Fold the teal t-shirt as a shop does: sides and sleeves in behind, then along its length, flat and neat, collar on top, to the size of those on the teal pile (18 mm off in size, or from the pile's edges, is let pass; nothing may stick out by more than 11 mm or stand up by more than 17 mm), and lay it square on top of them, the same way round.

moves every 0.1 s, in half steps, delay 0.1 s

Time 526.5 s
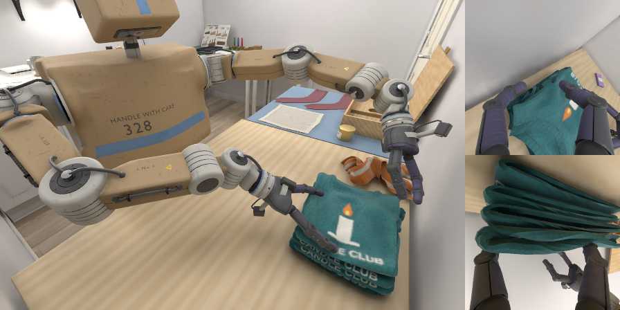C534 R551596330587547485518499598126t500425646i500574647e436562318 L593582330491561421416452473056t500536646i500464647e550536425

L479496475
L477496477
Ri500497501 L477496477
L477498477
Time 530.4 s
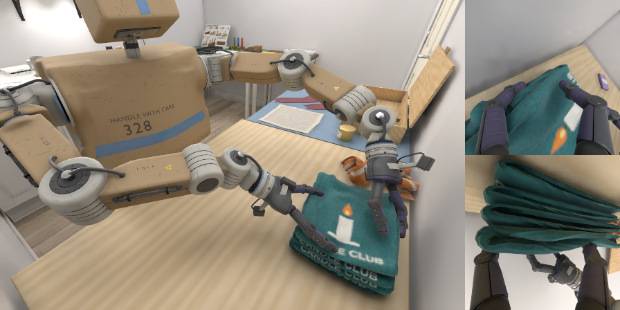C534 R551596330587547485518499598126t500425646i500574647e436562318 L581593319491560421416452473055t500536646i500464647e548539420

Ri500497500 L503496514
L503496512
L503496512
L503496514
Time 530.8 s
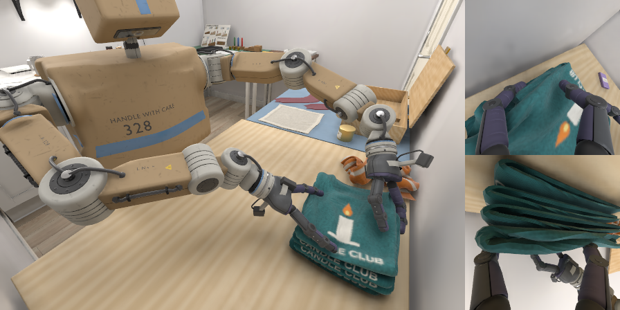C534 R551596330587547485518499598126t500425646i500574646e436562318 L582593321491560421416452473055t500536646i500464647e549538422

Ri500498501 L503496514
L503496512
L503496512
L503496512
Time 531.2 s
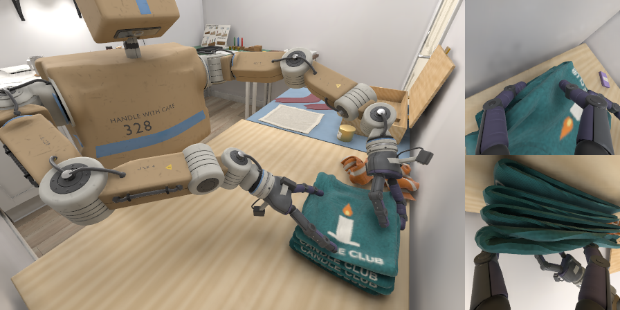C534 R551596330587547485518500598126t500425646i500574646e436562318 L584593324491560421416452473055t500536646i500464647e550538424

L503496512
Ri500497502 L501496512
L501496512
L503496514
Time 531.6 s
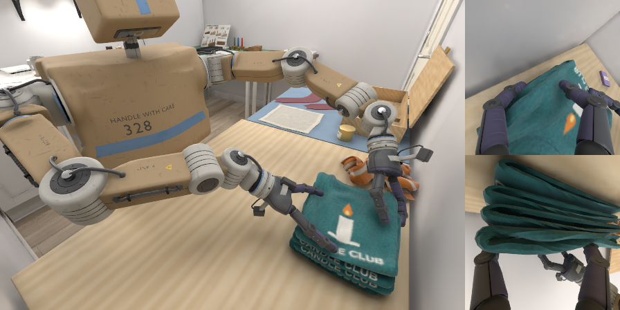C534 R551596330587547485518500598126t500425646i500574647e436562318 L585593326491560421416453473055t500536646i500464647e551538425

L503496512
L503496512
L503496512
L501496512
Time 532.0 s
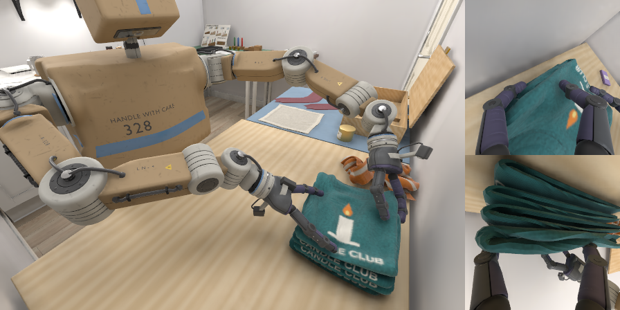C534 R551596330587547485518499598126t500425646i500574647e436562318 L587593328491560421416452473055t500536646i500464647e551538427

L501496512
L501496510
Ri500497500 L500498508
hold
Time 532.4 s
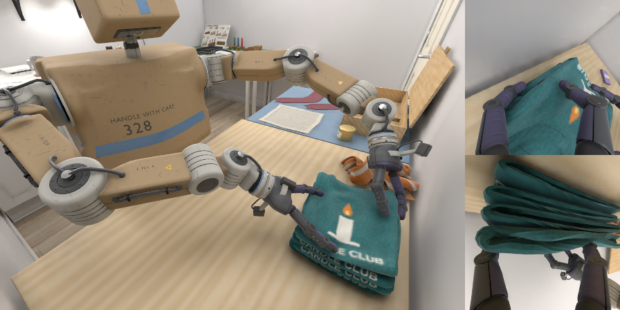C534 R551596330587547485517499598126t500425646i500574647e436562318 L588593330491560421416452473055t500536646i500464647e552538428

hold
Ri500498501 L496496502
hold
Li500499499
hold
L496496504
L498496506
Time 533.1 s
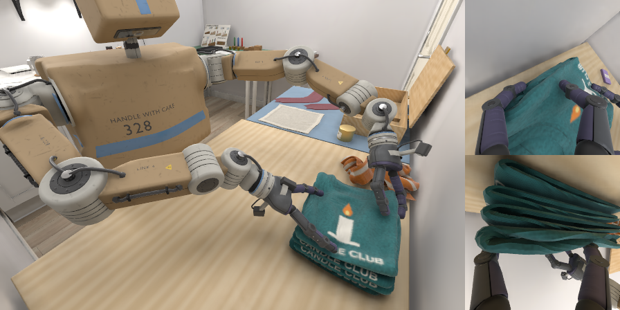C534 R551596330587547485518499598126t500425646i500574646e436562318 L588593330491560421416452473056t500536646i500464646e552538428

L500496508
L501496510
L501498512
L501498514500498498500
